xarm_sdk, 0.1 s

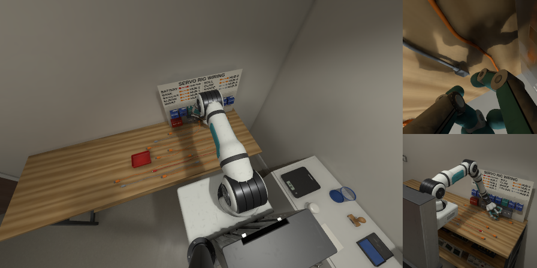R 670 -192 39, 1 -66 -75, 1 -75 66, 38, tips 0 28 100, 15 -5 147, 16 22 108, -15 20 107, -15 -5 147. Camera 12 163 950, 53 -19 -83, -33 -95 0
arm.set_servo_cartesian([669.9, -191.5, 39.0, 138.8, 0.1, 0.5])
arm.set_gripper_position(204)
arm.move_thumb(0.0, 28.3, 99.6)
arm.move_index(15.0, -5.0, 146.8)
arm.move_middle(16.1, 21.6, 107.9)
arm.move_ring(-15.3, 20.5, 107.4)
arm.move_little(-15.1, -5.1, 146.6)

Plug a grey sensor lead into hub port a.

arm.set_servo_cartesian([669.7, -191.6, 23.9, 138.8, 0.3, 0.1])
arm.move_thumb(0.0, 28.2, 99.7)
arm.move_index(15.1, -5.4, 147.3)
arm.move_middle(16.1, 21.7, 107.9)
arm.move_ring(-15.4, 20.6, 107.4)
arm.move_little(-15.2, -5.0, 146.6)
